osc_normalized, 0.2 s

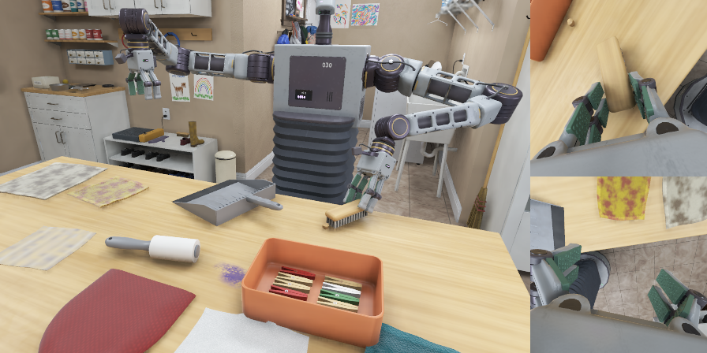R 477 -495 285, -1 0 -100, -43 -91 0, 112. L 512 239 49, 52 -23 -82, -62 -76 -18, 45. Camera 1381 293 464, -86 -33 -38, -37 93 1

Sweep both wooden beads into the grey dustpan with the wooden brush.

[0.000, 0.000, 0.000, 0.000, 0.000, 0.000, -1.00, 0.101, -0.061, -0.003, 0.000, 0.004, -0.039, 0.36]
